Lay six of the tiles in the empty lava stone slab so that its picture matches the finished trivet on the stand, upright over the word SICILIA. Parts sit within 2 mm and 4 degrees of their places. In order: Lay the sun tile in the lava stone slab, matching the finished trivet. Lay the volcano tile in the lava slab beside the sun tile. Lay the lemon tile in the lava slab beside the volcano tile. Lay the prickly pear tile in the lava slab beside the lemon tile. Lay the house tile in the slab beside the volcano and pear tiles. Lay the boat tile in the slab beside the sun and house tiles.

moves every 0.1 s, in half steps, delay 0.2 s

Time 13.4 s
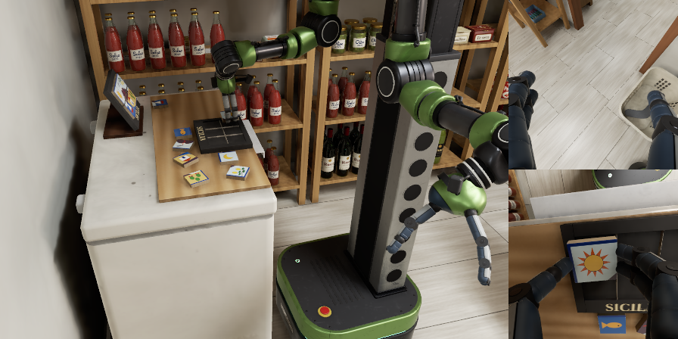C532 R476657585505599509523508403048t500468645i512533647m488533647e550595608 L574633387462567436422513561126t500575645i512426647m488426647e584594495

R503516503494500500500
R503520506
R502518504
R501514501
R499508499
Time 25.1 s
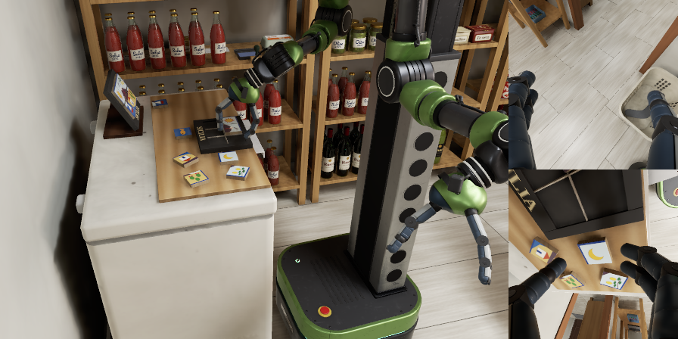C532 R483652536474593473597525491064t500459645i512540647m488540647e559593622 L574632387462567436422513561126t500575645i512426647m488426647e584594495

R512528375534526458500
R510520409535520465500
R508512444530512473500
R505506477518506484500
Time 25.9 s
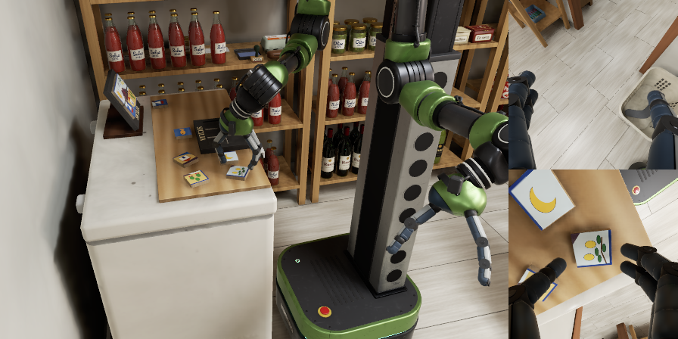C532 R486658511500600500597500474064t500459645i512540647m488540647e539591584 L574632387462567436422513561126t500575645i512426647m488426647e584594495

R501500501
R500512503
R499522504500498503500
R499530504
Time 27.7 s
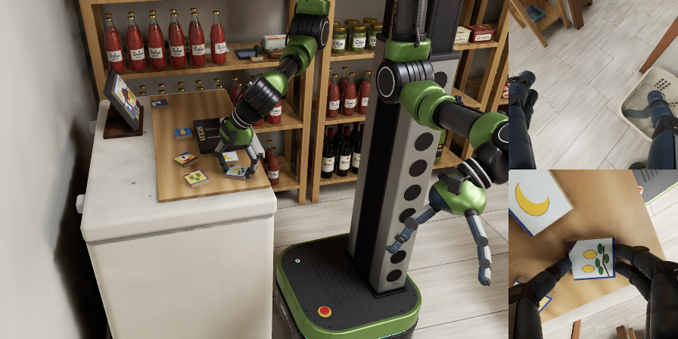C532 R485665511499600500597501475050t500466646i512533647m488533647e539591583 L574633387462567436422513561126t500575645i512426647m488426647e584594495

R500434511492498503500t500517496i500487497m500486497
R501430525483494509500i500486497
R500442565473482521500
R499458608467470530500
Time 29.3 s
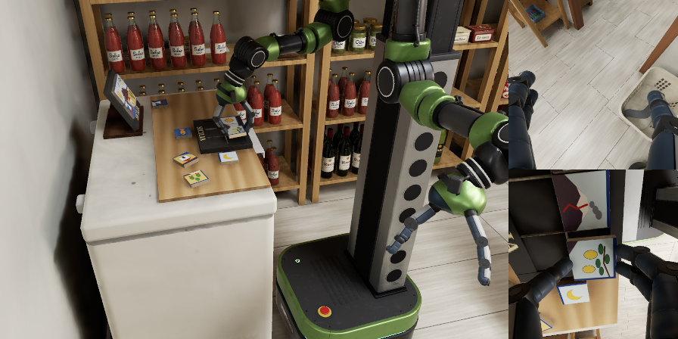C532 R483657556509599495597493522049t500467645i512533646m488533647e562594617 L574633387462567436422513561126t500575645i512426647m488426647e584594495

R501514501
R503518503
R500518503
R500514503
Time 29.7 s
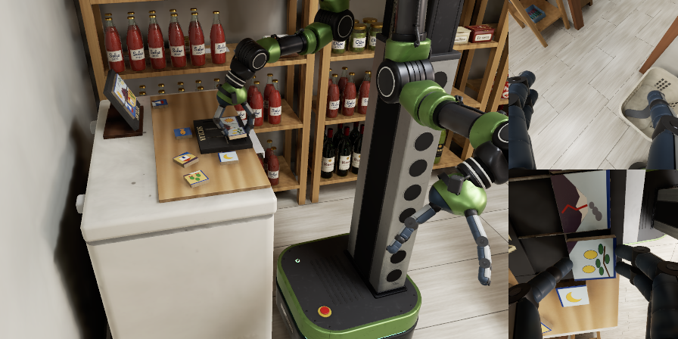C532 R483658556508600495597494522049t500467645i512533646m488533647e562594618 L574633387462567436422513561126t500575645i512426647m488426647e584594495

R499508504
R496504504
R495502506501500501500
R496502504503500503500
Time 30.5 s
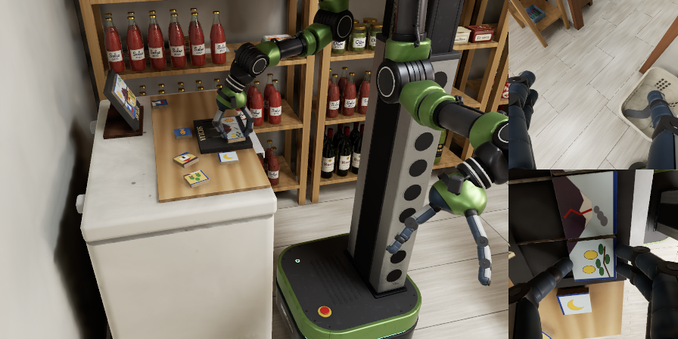C532 R482661557506600497597495522048t500467645i512533646m488533647e562594617 L574633387462567436422513561126t500575645i512426647m488426647e584594495

R501500501503500503500
hold
hold
hold
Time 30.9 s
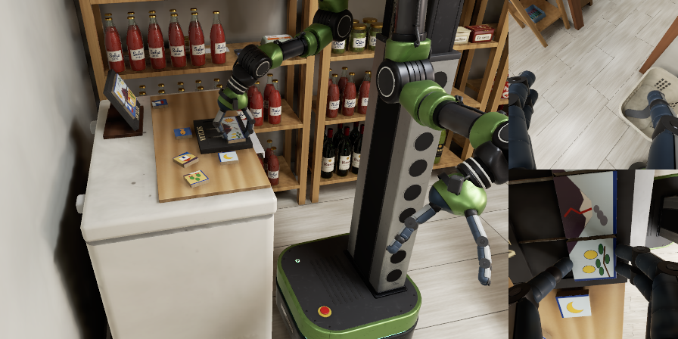C532 R482662557503600501597497523048t500467645i512533646m488533647e561594618 L574633387462567436422513561126t500575645i512426647m488426647e584594495

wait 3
R500502503
hold
hold
Rt500513497i500490498m500490498
R500500503t500504500i500497500m500496500
R500498503t500499500i500501500m500501500
R503496503t500498500i500502500m500502500
R503482503t500497500i500503500m500503500
R501468501t500496500i500504500m500504500
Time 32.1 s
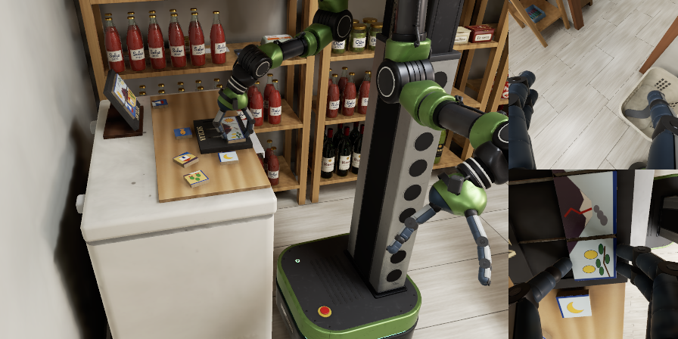C532 R482661557503600501597497522052t500465645i512535647m488535647e561594618 L574633387462567436422513561126t500575645i512426647m488426647e584594495

R498456496496498507500t500494500i500505500m500505500
R494452486491498513500
R481456455481492526500t500497500
R464464421472486537500
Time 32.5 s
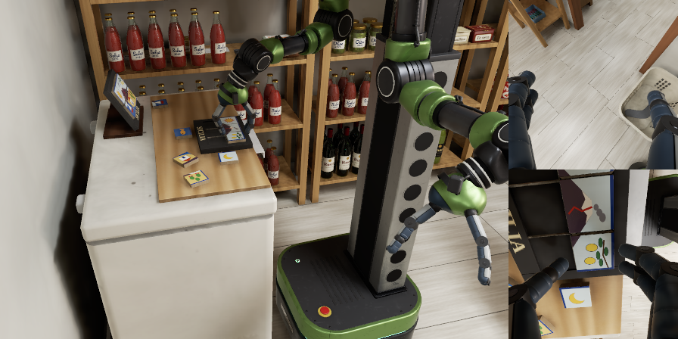C532 R482656556500600500597500523060t500461645i512538647m488538647e562594619 L574633387462567436422513561126t500575645i512426647m488426647e584594495

R450478389466480542500
R439492368469476539500
R433508357483474522500
R430522351500474503500
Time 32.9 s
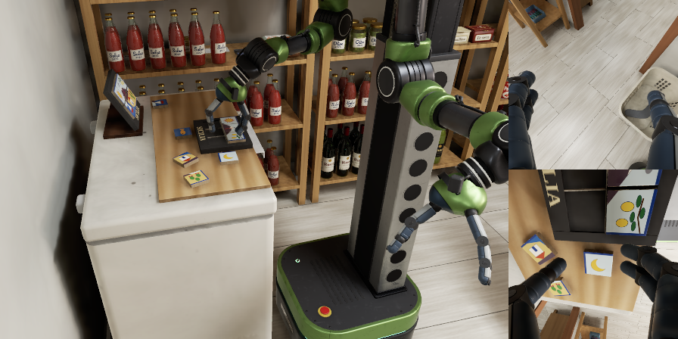C532 R475650541480596483593524529064t500459645i512540647m488540647e561593620 L574632387462567436422513561126t500575645i512426647m488426647e584594495

R427530352521476484500
R431532360536478470500
R448524395537482466500
R467516432531488469500
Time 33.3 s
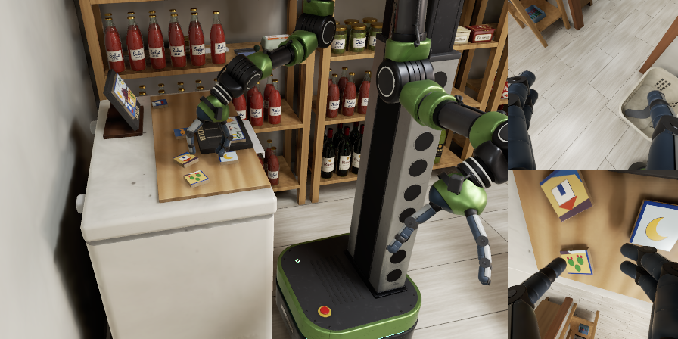C532 R462655515483597483587523544064t500459645i512540647m488540647e545594602 L574632387462567436422513561126t500575645i512426647m488426647e584594495

R487506469520494481500
R497500492
hold
hold
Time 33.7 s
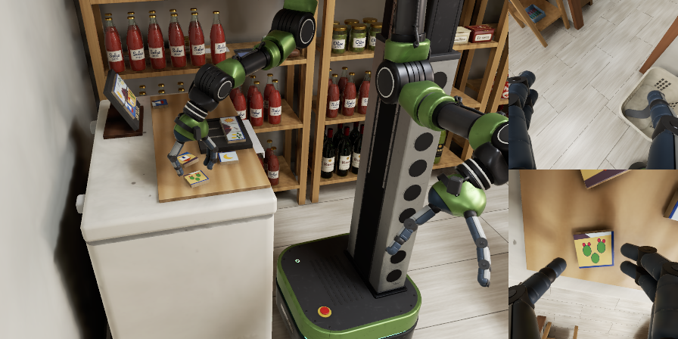C532 R457658503500600501586500552064t500459645i512540647m488540647e526587578 L574633387462567436422513561126t500575645i512426647m488426647e584594495

hold
hold
hold
R500498500
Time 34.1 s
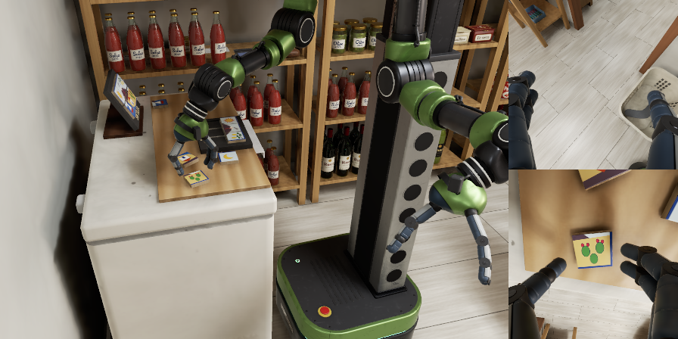C532 R457658503500600501586500552064t500459645i512540647m488540647e526586578 L574633387462567436422513561126t500575645i512426647m488426647e584594495

R501496501
R501496501
hold
hold
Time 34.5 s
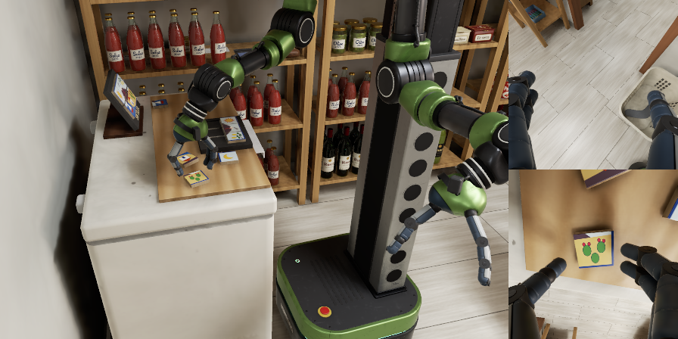C532 R457658503500600500586500552064t500459645i512540647m488540647e526586578 L574633387462567436422513561126t500575645i512426647m488426647e584594495

R503510503
R503524503497500500500
R504534504
R502534504
R502526504
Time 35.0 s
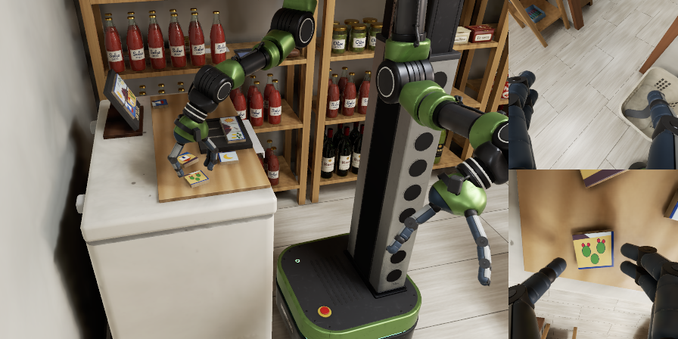C532 R457660503500600500586500552064t500459645i512540647m488540647e526586578 L574633387462567436422513561126t500575645i512426647m488426647e584594495

R500518503
hold
hold
hold
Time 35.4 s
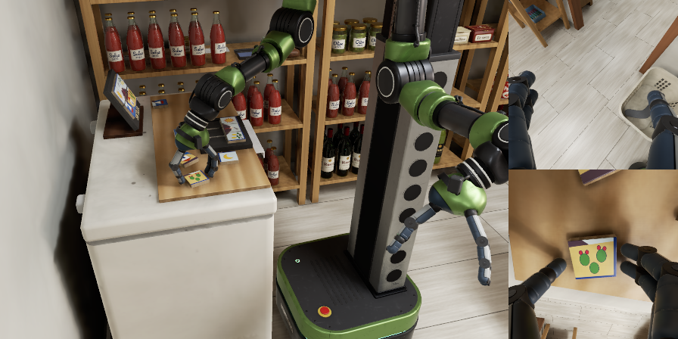C532 R457665503500600500586500552064t500459645i512540647m488540647e525586577 L574633387462567436422513561126t500575645i512426647m488426647e584594495

hold
hold
R503500503
R504498504
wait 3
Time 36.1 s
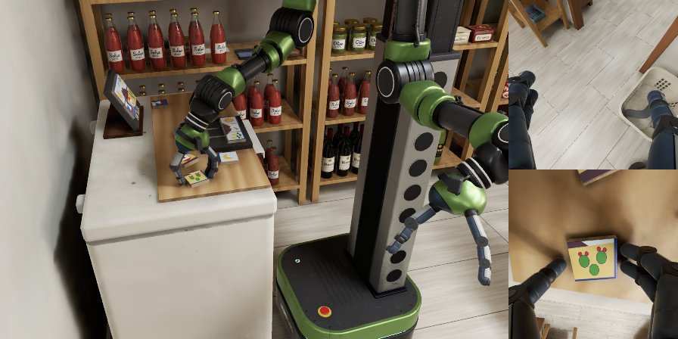C532 R457666503500600499586500552064t500459645i512540647m488540647e525586577 L574633387462567436422513561126t500575645i512426647m488426647e584594495

Rt500504500i500496500m500496500
Rt500512500i500488500m500488500
Rt500512500i500488500m500488500
Rt500512500i500488500m500488500
Rt500503499i500498499m500498499
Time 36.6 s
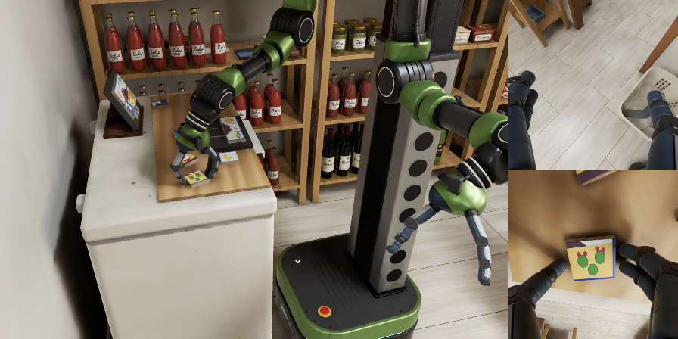C532 R457666504500600499586500552052t500465645i512534647m488534647e525586578 L574633387462567436422513561126t500575645i512426647m488426647e584594495

R500494503t500509498i500493498m500493498
R500482503t500516496i500489497m500488497
R500466503t500517495i500487497m500487497
R503454506496502504500t500518495i500486497m500486497
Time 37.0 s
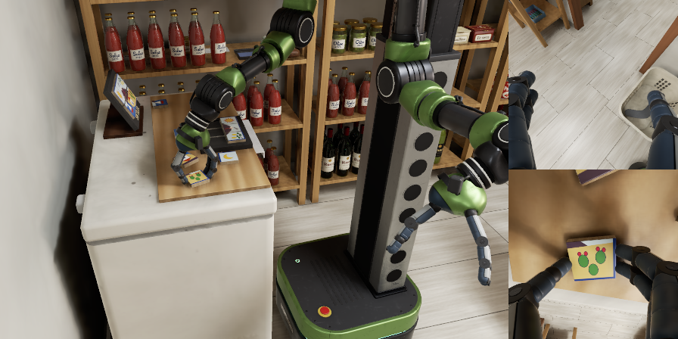C532 R457665504500600499586500552050t500466645i512533647m488533647e525586578 L574633387462567436422513561126t500575645i512426647m488426647e584594495

R505448510489508509500t500517496
R510450528478526518500
R513454548463546526500
R520462573453570527500
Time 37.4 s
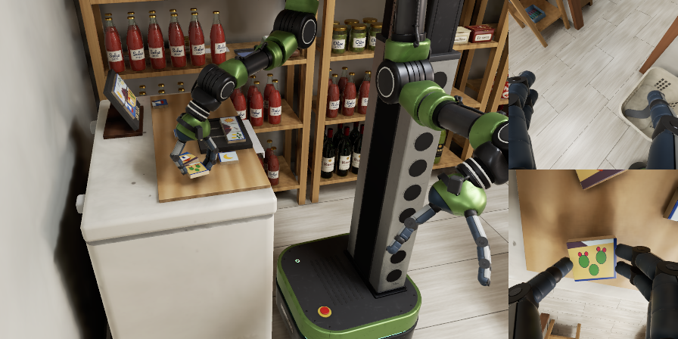C532 R457656505495600493588508546048t500467645i512533647m488533647e530589583 L574633387462567436422513561126t500575645i512426647m488426647e584594495

R526468590444586522500
R525478599444598514500
R524488604446602502500
R521500604458604486500
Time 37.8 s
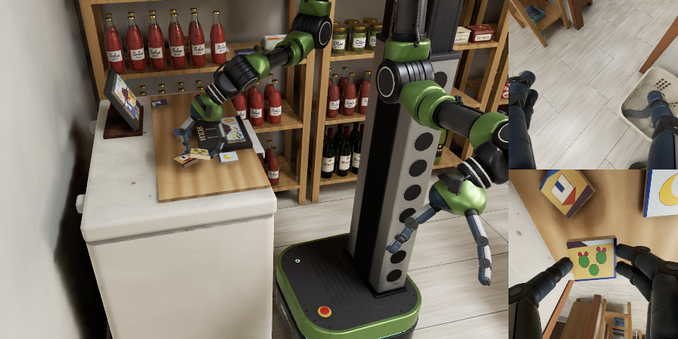C532 R461651516476593474596526504048t500467645i512533647m488533647e542594597 L574632387462567436422513561126t500575645i512426647m488426647e584594495

R520510603470606470500
R518518601484606455500
R520522600495606446500
R518524593505598442500
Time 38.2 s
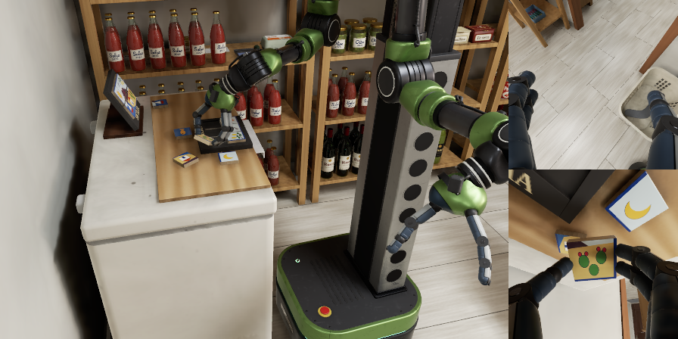C532 R464651536467590472575507435048t500467645i512533647m488533647e550595608 L574633387462567436422513561126t500575645i512426647m488426647e584594495

R516522580510586444500
R512518558512562454500
R507512537511540467500
R505506518508520480500
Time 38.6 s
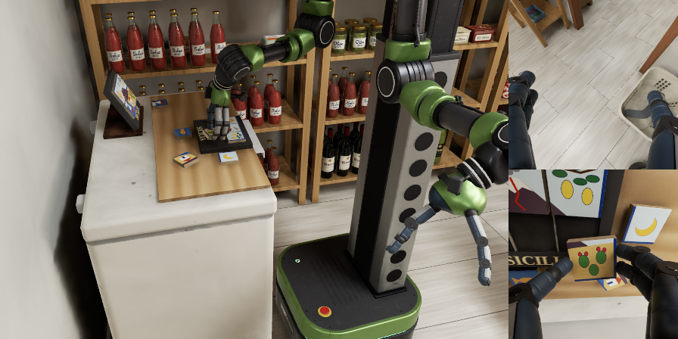C532 R467655550485598486535492407048t500467645i512533647m488533647e545594602 L574633387462567436422513561126t500575645i512426647m488426647e584594495

hold
R502500504
hold
hold
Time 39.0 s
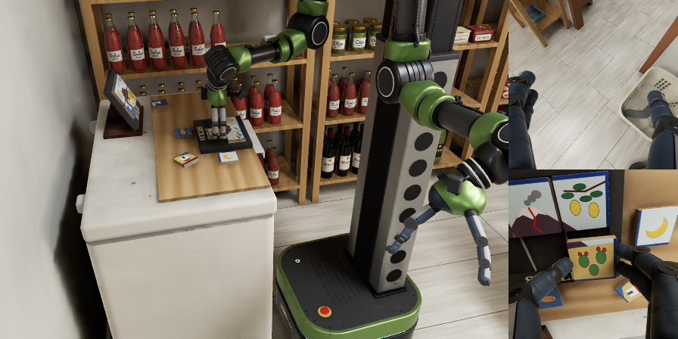C532 R468657553495599492522493403048t500467645i512533647m488533647e539594598 L574633387462567436422513561126t500575645i512426647m488426647e584594495

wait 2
R503508503
R504516504497498500500
R504522504
R502520504
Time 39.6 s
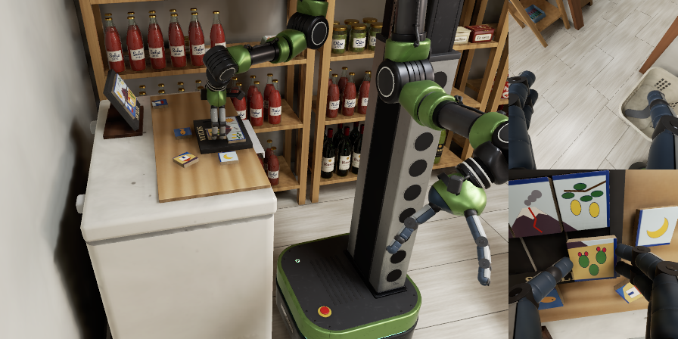C532 R468658553495600492522493403048t500467645i512533647m488533647e539594598 L574633387462567436422513561126t500575645i512426647m488426647e584594495

R502514504
R502508504
R505504507
R507500510
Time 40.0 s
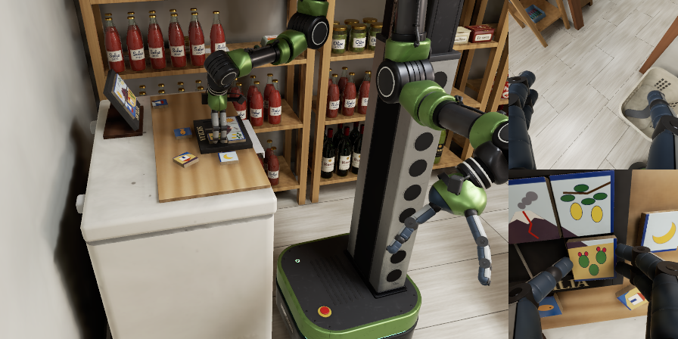C532 R468661553495599491523492403048t500467645i512533647m488533647e539594598 L574633387462567436422513561126t500575645i512426647m488426647e584594495

R506502508500500497500
R503500506503500494500
R500502503505500491500
R499502501507500490500
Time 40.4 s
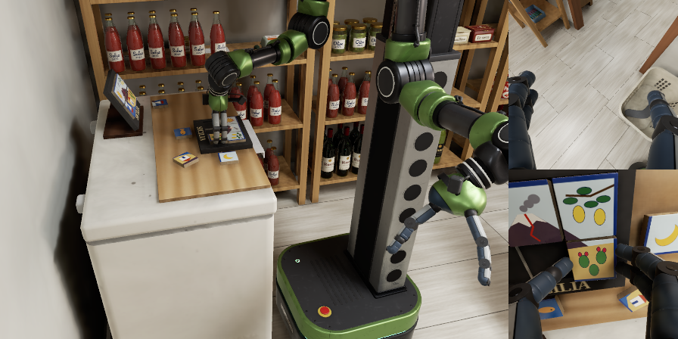C532 R469661554495599490523492403048t500467645i512533647m488533647e540594599 L574633387462567436422513561126t500575645i512426647m488426647e584594495

hold
hold
hold
Rt500512498i500489498m500489498
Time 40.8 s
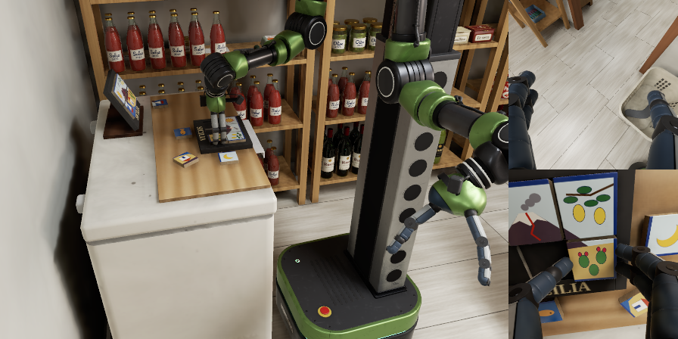C532 R468662554500600494523494403048t500467645i512533647m488533647e537593597 L574633387462567436422513561126t500575645i512426647m488426647e584594495

Rt500504499i500496499m500496499
R502498504t500499500i500501500m500501500
R502494504t500498500i500502500m500502500
R503478503t500497500i500503500m500503500
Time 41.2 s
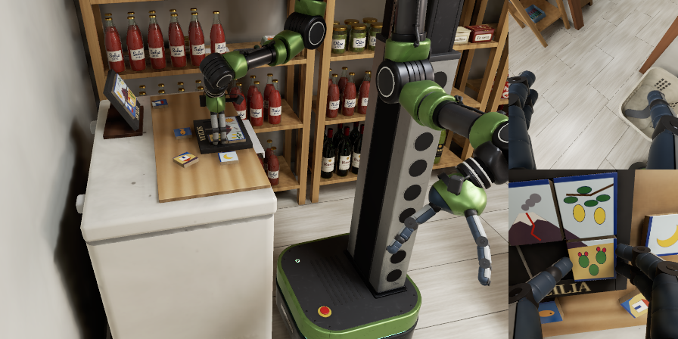C532 R468662554501600494523494403051t500466645i512534647m488534647e537593596 L574633387462567436422513561126t500575645i512426647m488426647e584594495

R501460501t500496500i500504500m500504500
R499448499497498506500t500494500i500505500m500505500
R491448492494492516500
R475456471489478530500i500502500
